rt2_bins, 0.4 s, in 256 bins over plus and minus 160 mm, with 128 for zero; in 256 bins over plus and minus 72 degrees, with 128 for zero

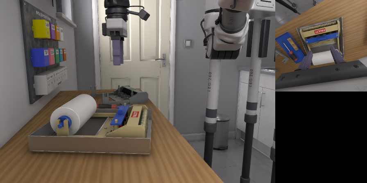R 587 -94 242, -1 0 -100, 52 86 0, 60. Base. Camera 861 564 278, -45 -87 -19, -89 46 -1

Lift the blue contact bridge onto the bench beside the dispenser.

0 128 129 121 128 128 158 117 128 128 128
